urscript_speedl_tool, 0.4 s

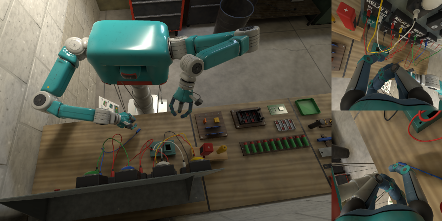R -166 907 344, 57 80 18, -77 60 -22, 0, tips 0 22 80, 15 0 123, 0 -7 99, -15 0 123. L 63 667 288, -18 80 -58, -24 -60 -76, 0, tips 0 -22 80, 15 0 123, 0 7 98, -15 0 123. Base. Camera 1860, 1 91 42, 100 -1 0

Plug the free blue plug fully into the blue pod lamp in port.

speedl(in_tool([0.048, 0.053, 0.044, -0.01, -0.30, -0.43]), a=5) # right
rq_move(255) # right
set_thumb([0.000, 0.000, 0.000]) # right
set_index([0.000, 0.000, 0.000]) # right
set_middle([0.000, 0.000, 0.000]) # right
set_ring([0.000, 0.000, 0.000]) # right
speedl(in_tool([0.000, 0.000, 0.000, 0.00, 0.00, 0.00]), a=5) # left
rq_move(255) # left
set_thumb([0.000, 0.000, 0.000]) # left
set_index([0.000, 0.000, 0.000]) # left
set_middle([0.000, 0.000, 0.000]) # left
set_ring([0.000, 0.000, 0.000]) # left
set_base([0.000, 0.000, 0.000])
